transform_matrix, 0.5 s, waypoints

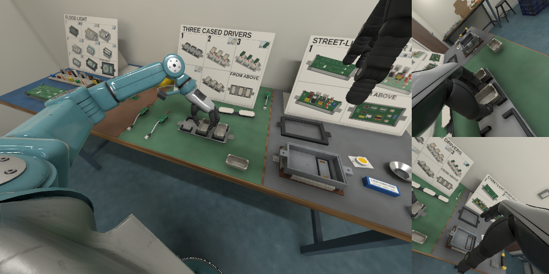R 455 -12 333, 0 0 -100, 100 0 0, 96, tips 15 -12 123, 21 106 124, 4 106 125. L 537 275 32, -2 -5 -100, -23 97 -4, 31, tips 15 -23 124, 21 -69 126, 4 -70 125. Base. Camera 201 44 411, 56 37 -74, 56 -83 0
right matrix: 0.000 1.000 -0.001 0.455 1.000 0.000 0.000 -0.012 0.000 -0.001 -1.000 0.333; gripper: 0.096; thumb: 0.015 -0.012 0.123; index: 0.021 0.106 0.124; middle: 0.004 0.106 0.125
left matrix: -0.973 -0.231 -0.019 0.537 -0.230 0.972 -0.048 0.275 0.029 -0.043 -0.999 0.032; gripper: 0.031; thumb: 0.015 -0.023 0.124; index: 0.021 -0.069 0.126; middle: 0.004 -0.070 0.125
base: 0.000 0.000 0.000

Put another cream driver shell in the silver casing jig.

right matrix: 0.000 1.000 0.000 0.455 1.000 0.000 0.000 -0.012 0.000 0.000 -1.000 0.333
left matrix: -0.972 -0.234 -0.020 0.537 -0.233 0.971 -0.049 0.275 0.031 -0.043 -0.999 0.030; gripper: 0.038; thumb: 0.015 -0.020 0.124; index: 0.021 -0.073 0.126; middle: 0.004 -0.074 0.125
